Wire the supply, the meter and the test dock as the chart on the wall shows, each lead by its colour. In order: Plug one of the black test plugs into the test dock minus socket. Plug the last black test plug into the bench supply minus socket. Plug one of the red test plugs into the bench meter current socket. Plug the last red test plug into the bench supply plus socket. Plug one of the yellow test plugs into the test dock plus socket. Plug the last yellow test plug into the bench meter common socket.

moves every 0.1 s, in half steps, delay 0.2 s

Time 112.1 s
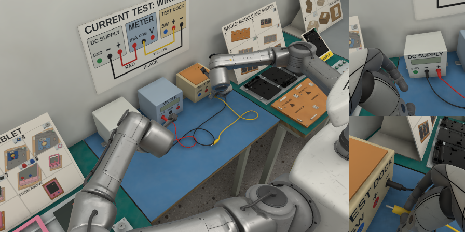C545 R539727512466592519575514564000t518541622i519561622m507548567r489546560e619664497 L471686406518593533588500453011t517468623i518430624m507453580r489457571e461627294

Rt500511495
R499498503499502498500t500511496m500500501r500500501
R496500506497502497500t500511495i502489494
R493500510494502496500t500511496
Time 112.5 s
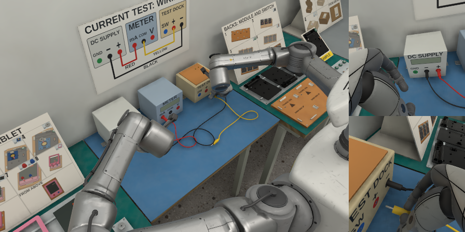C545 R539727512466592519575514565000t518540622i519561623m507549566r489547559e619664497 L471686406518593533588500453011t517468623i518430624m507453580r489457571e461627294

R491498510493502494500t500511495
R491498510496502495500t500511496
R493498510t500511495
R495498509t500511496
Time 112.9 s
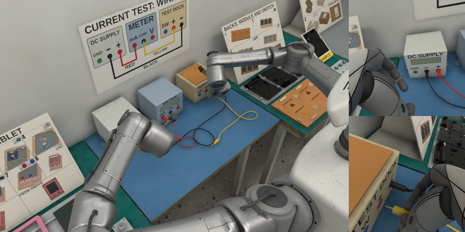C545 R537727514469594517577514563000t518540622i519561623m507549567r489547560e617664497 L471686406518593533588500453011t517468623i518430624m507453580r489457571e461627294

R495498509t500511496
R496498506t500511496
R498498505t500511495
Rt500513495i503487493
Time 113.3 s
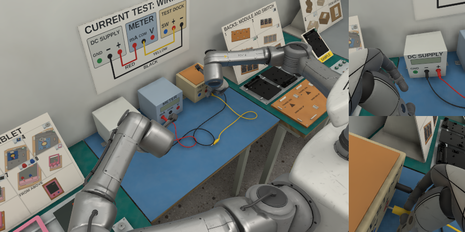C545 R535727516470594516577514562000t518540622i519561623m507549567r489547560e615664497 L471686406518593533588500453011t517468623i518430624m507453580r489457571e461627294

R499500503t500516493i503485491
Rt501519492i504482489
Rt501521490i502480487
R499498498t501523489i502478486
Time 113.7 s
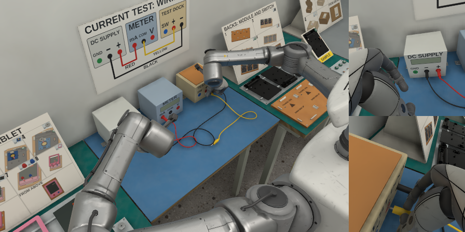C545 R535727516470594516577514562000t518540622i521561623m507549567r489547560e614663496 L471686406518593533588500453011t517468623i518430624m507453580r489457571e461627294

Rt502526487i505476484
Rt502526487
Rt501523489i504478486
R499498503t501518492i503483490m500500498r500501498
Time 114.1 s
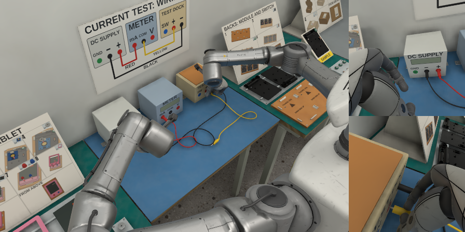C545 R535727516470594516577514562000t518541622i520561622m507549567r489547560e614664496 L471686406518593533588500453011t517468623i518430624m507453580r489457571e461627294

R496498506t500512495i502488494
R493498510t500514495i502486493m500500499r500500499
R491498510t501517493i503484491m500500501
R490500513t501520491i504481489r500499501
R489500516t502523490i505479487
